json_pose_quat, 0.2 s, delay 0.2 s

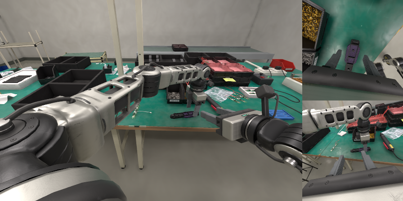R 461 161 932, 40 84 -38, 90 -43 0, 52. L 610 299 786, 0 0 -100, -54 -84 0, 66. Camera 101 65 1191, 57 61 -56, 73 -68 0
{"right": {"position": [0.461, 0.161, 0.932], "rotation": [0.299, -0.700, -0.445, -0.472], "gripper": 0.052}, "left": {"position": [0.610, 0.299, 0.786], "rotation": [0.002, 0.960, -0.279, -0.001], "gripper": 0.066}}

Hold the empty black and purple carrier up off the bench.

{"left": {"position": [0.614, 0.298, 0.764], "rotation": [0.000, 0.961, -0.278, 0.000]}}
